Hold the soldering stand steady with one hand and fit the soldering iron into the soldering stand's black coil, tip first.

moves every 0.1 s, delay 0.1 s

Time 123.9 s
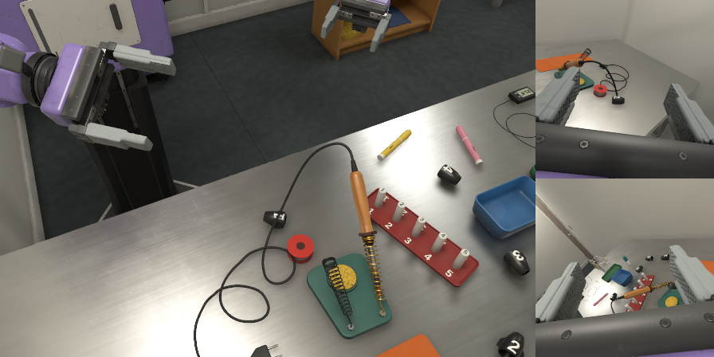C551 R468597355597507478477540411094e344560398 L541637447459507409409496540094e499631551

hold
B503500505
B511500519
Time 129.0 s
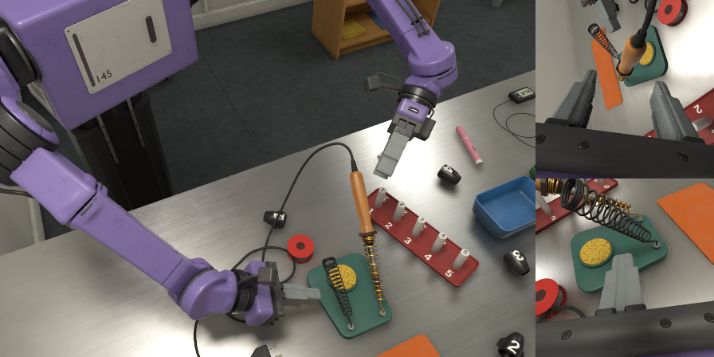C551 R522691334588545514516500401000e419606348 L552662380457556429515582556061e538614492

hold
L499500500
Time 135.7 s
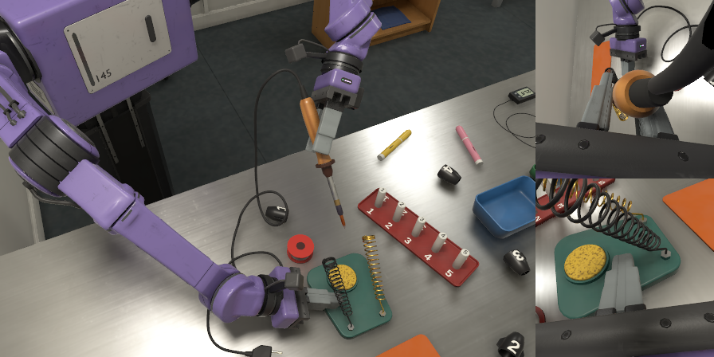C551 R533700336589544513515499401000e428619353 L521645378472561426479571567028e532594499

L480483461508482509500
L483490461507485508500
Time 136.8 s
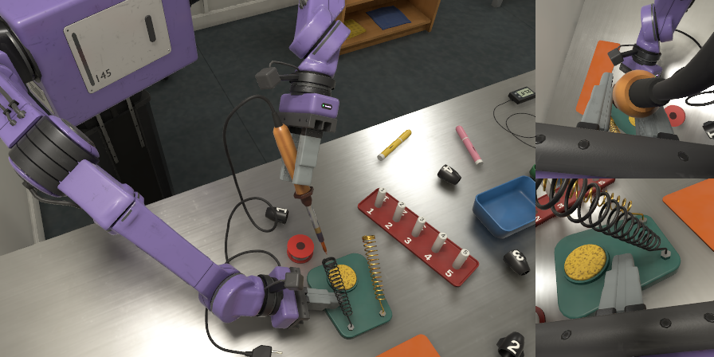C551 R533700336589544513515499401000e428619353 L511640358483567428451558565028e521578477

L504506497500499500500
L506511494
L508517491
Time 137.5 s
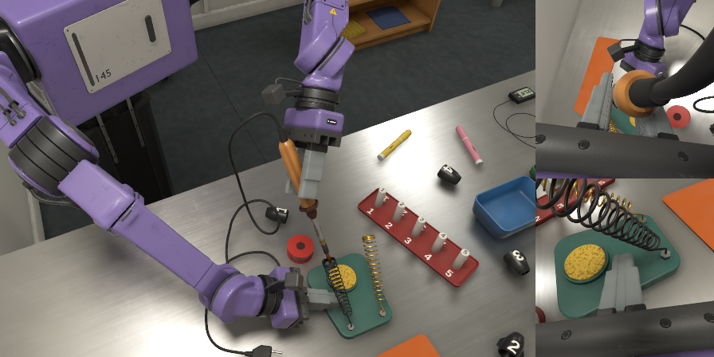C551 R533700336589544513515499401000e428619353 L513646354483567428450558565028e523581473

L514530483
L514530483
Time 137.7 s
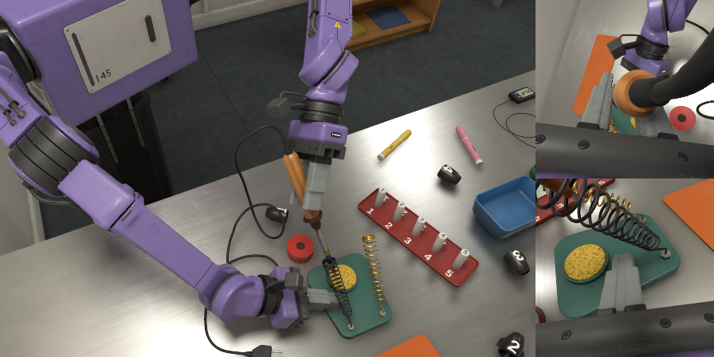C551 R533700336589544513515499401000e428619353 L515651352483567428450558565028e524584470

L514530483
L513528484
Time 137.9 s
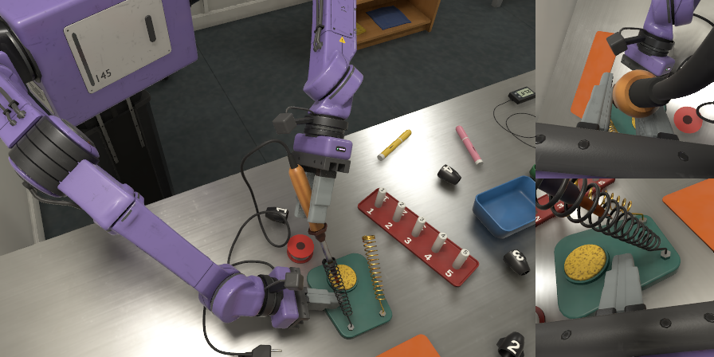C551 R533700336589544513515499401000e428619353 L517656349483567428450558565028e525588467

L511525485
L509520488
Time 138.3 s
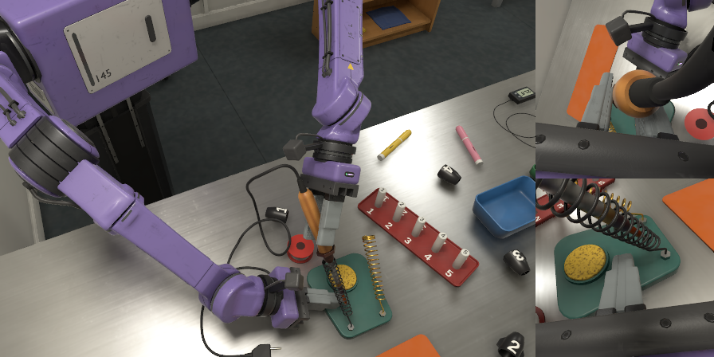C551 R533700336589544513515499401000e428619353 L521664345483567428450558565028e526595461

L504507496
L503505497
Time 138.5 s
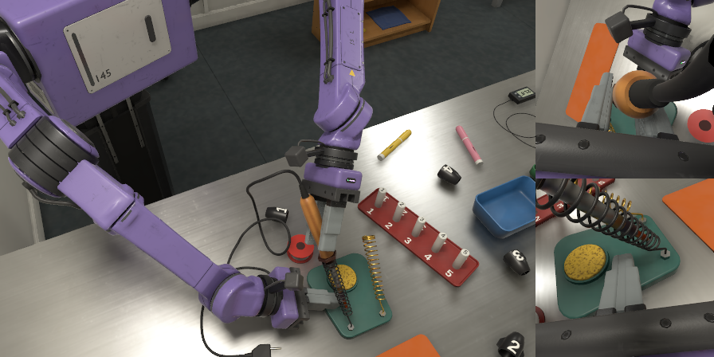C551 R533700336589544513515499401000e428619353 L522666344483567428450558565028e527597461

hold
hold
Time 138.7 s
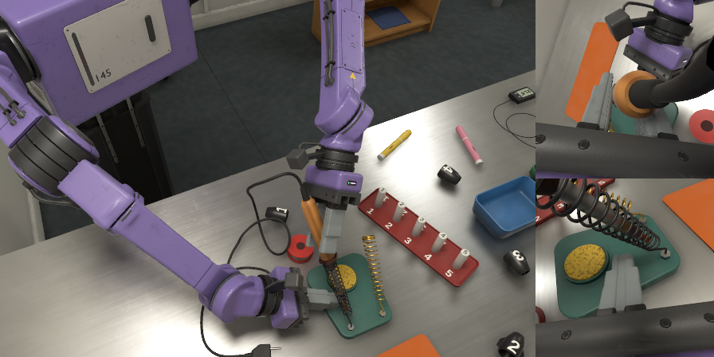C551 R533700336589544513515499401000e428619353 L522667343483567428450558565028e527598460

hold
hold
L502501498
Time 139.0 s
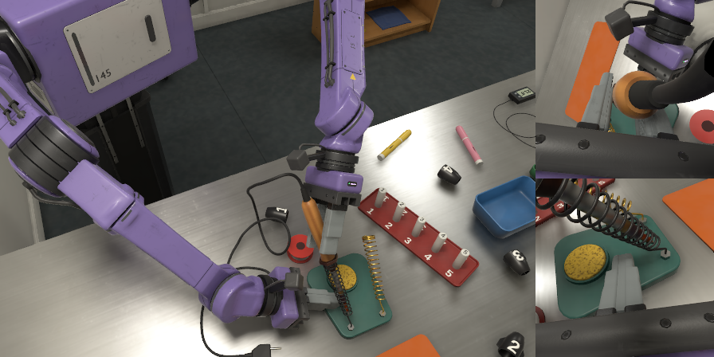C551 R533700336589544513515499401000e428619353 L522667343484567428450558565028e527598460

L502502498
L502503498
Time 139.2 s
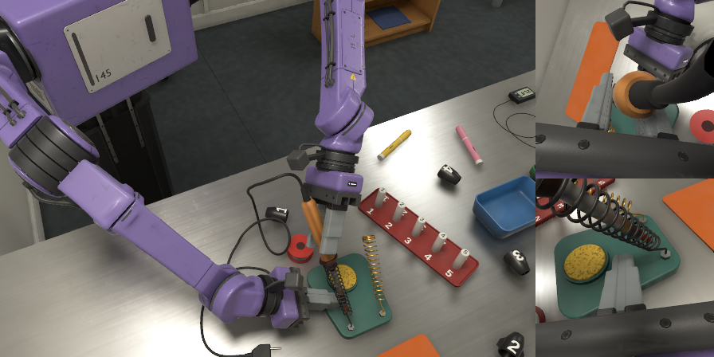C551 R533700336589544513515499401000e428619353 L522667343483567428450558565028e527598460

L503504497
hold
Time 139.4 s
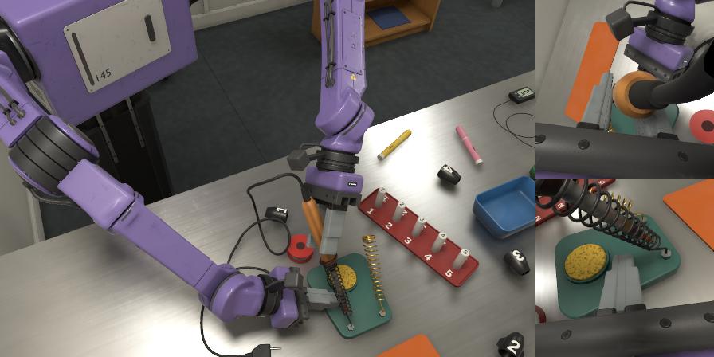C551 R533700336589544513515499401000e428619353 L522667343483567428450558565028e527598460

L501501499
hold
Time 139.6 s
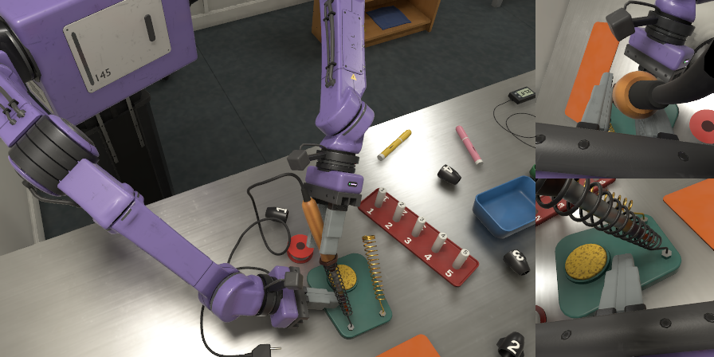C551 R533700336589544513515499401000e428619353 L522667343483567428450558565028e527599460

hold
hold
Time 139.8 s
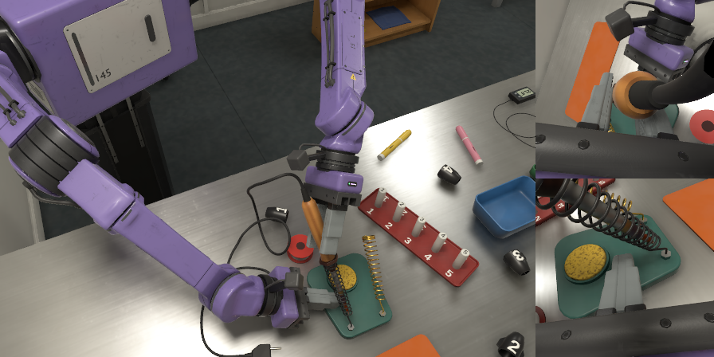C551 R533700336589544513515499401000e428619353 L522667343483567428450558565028e527598460

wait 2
L501501498500500500534
R499508500
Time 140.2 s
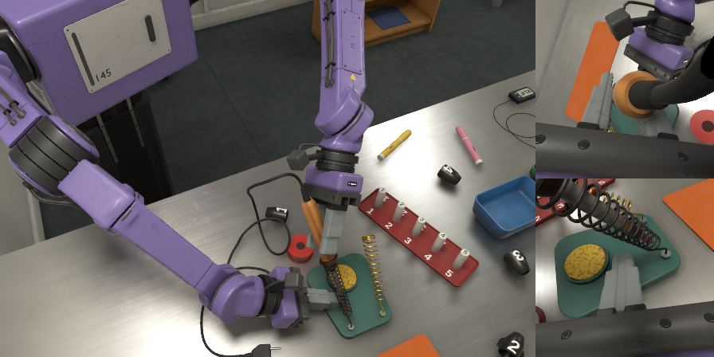C551 R533700336589544513515499401000e428619353 L522667343484567428450558565028e527598460

hold
hold
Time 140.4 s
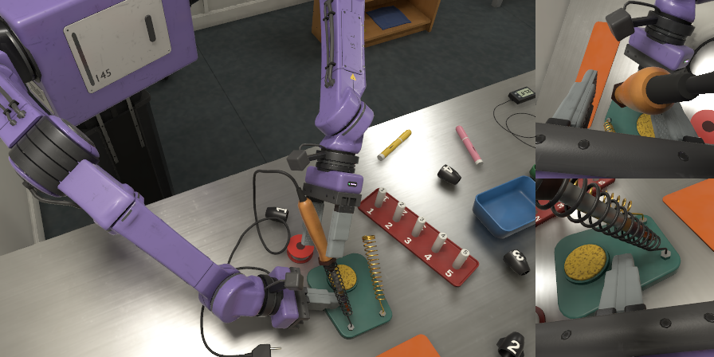C551 R533700336589544513515499401000e428619353 L522667343484567427450558565062e527598460

L501501500
L503496505
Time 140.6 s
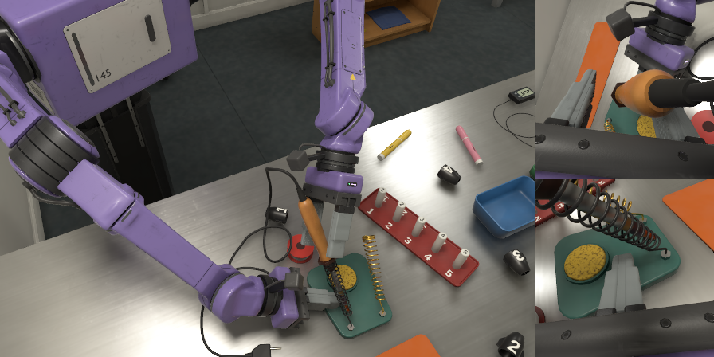C551 R533700336589544513515499401000e428619353 L522667343484567427450558565062e527598460

L504490512
L506482519
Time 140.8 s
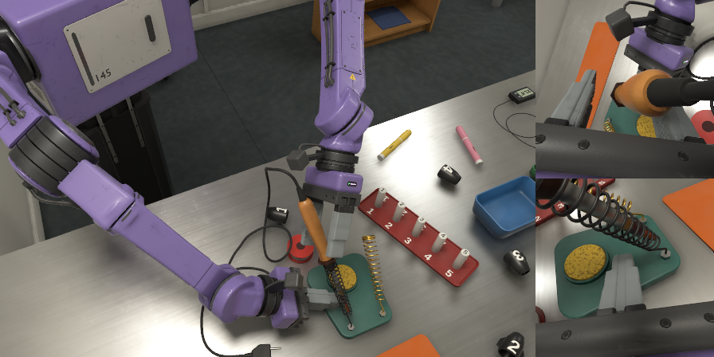C551 R533700336589544513515499401000e428619353 L522667343484567427450558565062e527598460

R498507500 L507477526500500501508
R495502500 L509471532
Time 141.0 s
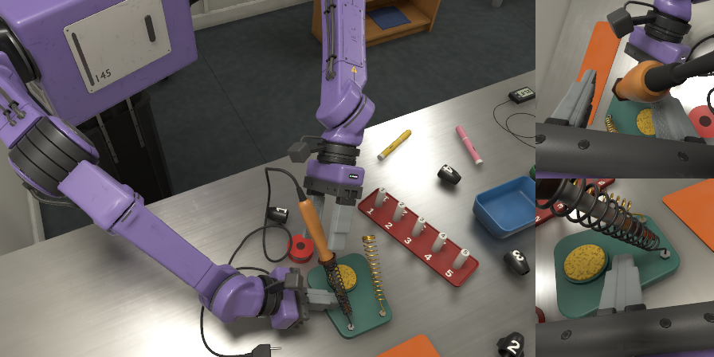C551 R533700336589544513515499401000e428619353 L523664346484567427450558564062e528596463

R490496499500500502510 L510467536500500501507
R481486498 L510464539
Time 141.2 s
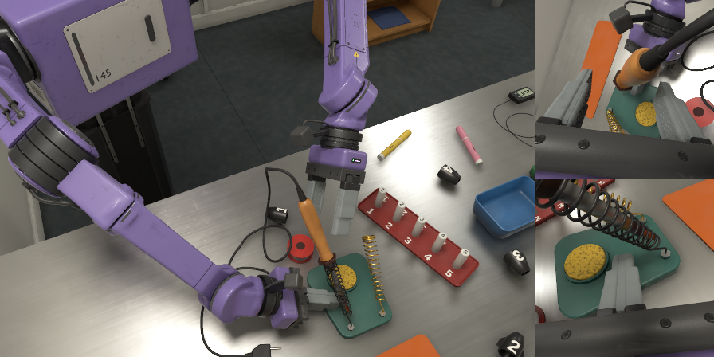C551 R533700336589544513515499401000e428619352 L524660351484567427450558564070e528593469

R473476496500500501524 L509464539501500500503
R462467495 L507468534
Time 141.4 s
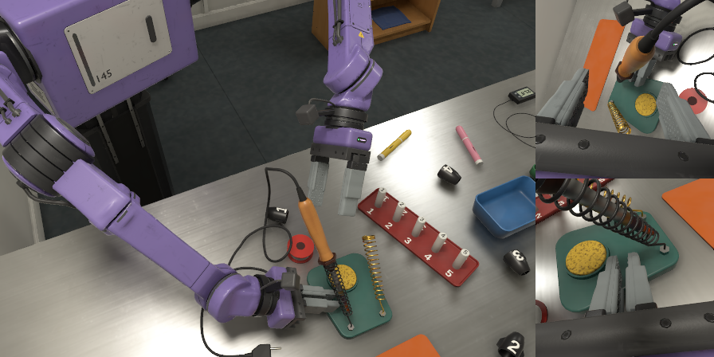C551 R530700335588545513515500401010e426616351 L526654357483566427450558564077e529590476

R455464495500499500514 L504475526e500494529
R453464494 L502486515
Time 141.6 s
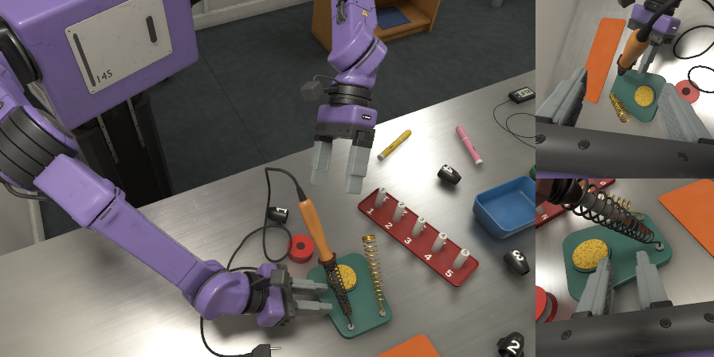C551 R525695335588545512514499401027e422609349 L527648363484567427450558564080e528587483

R457468493501499500506
R466474495 L501499502
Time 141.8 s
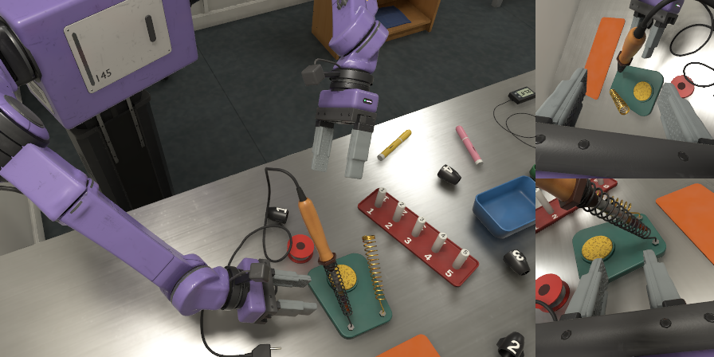C551 R517689334588545512514499401041e416602346 L528645367484567427450558564080e529586487

R475481497
R485488499
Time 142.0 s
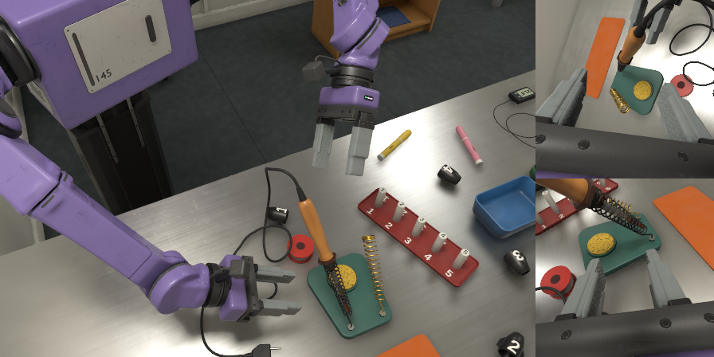C551 R511684332588545513515500401047e411596345 L528644367484567428450558565080e529586488

hold
hold
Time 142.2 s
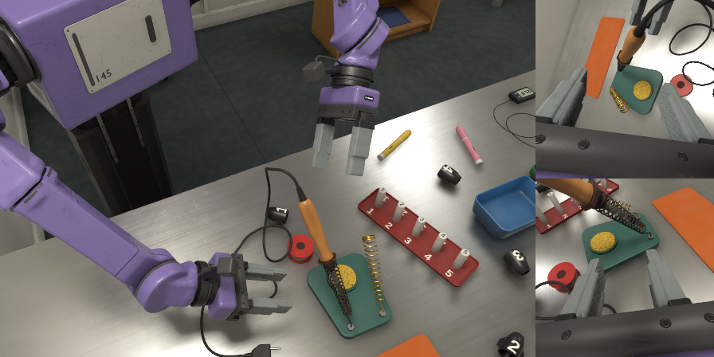C551 R508681332588545513515500401047e408593345 L528644367484567428450558565080e529586488

hold
hold
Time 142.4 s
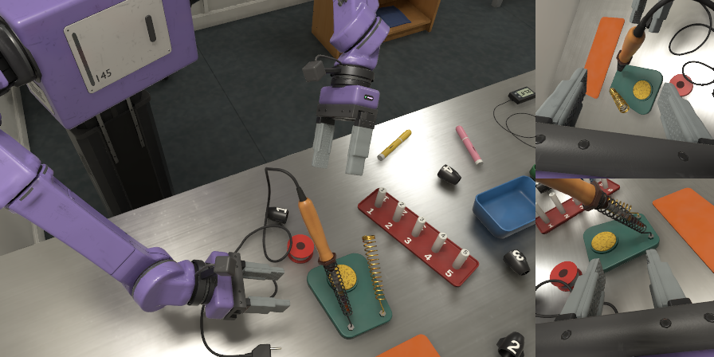C551 R507681332588545513515500401047e407593345 L528644367484567428450558565080e529586488

hold
hold
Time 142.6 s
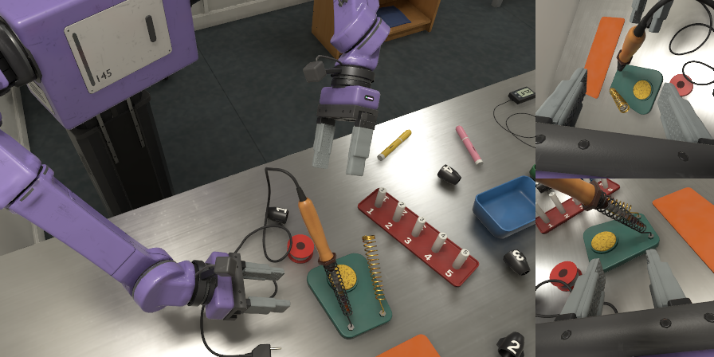C551 R507681332588545514515500401047e407593345 L528645367484567428450558565080e529586488

hold
L499499501
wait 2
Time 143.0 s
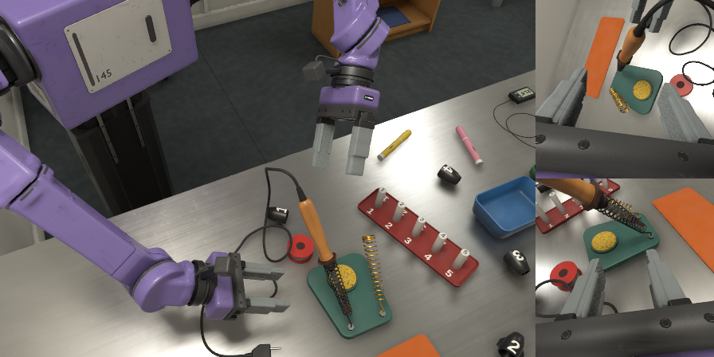C551 R507681332588545514515500401047e407593345 L528644367484567428450558565080e529586488

hold
hold
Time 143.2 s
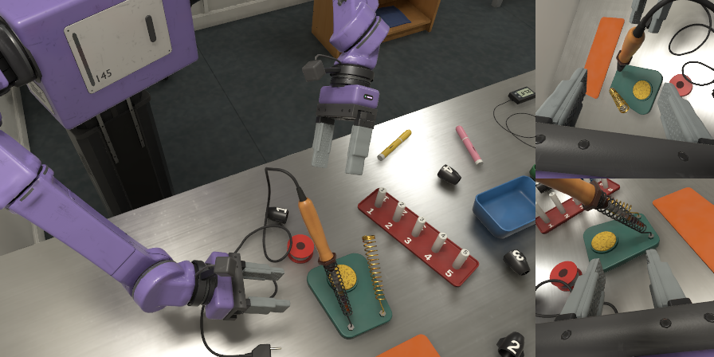C551 R507681332588545514515500401047e407593345 L528644367484567428450558565080e529586488

hold
hold
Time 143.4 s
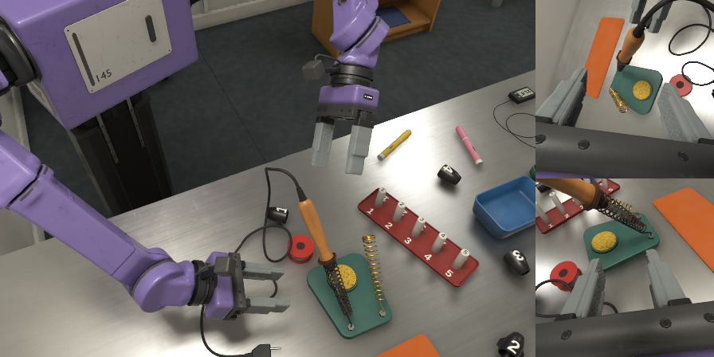C551 R507681332588545514515500401047e407593345 L528644367484567428450558565080e529586488

hold
hold
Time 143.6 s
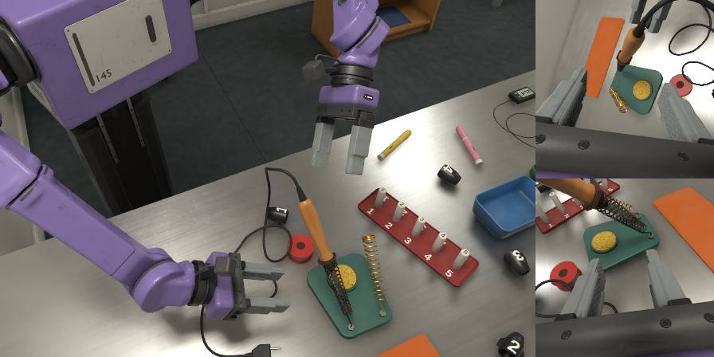C551 R507681332588545514515500401047e407593345 L528644367484567428450558565080e529586488

hold
hold
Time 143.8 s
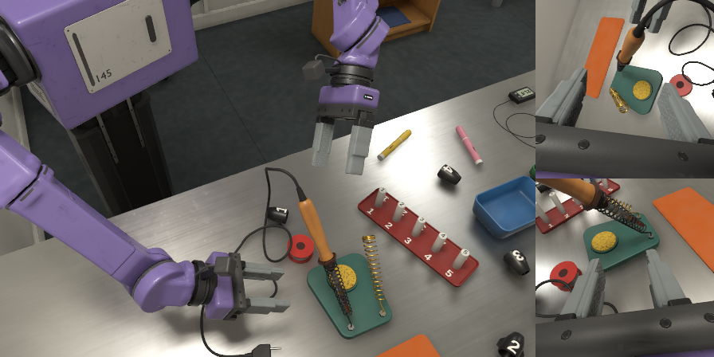C551 R507681332588545514515500401047e407593345 L528644367484567428450558565080e529586488

done
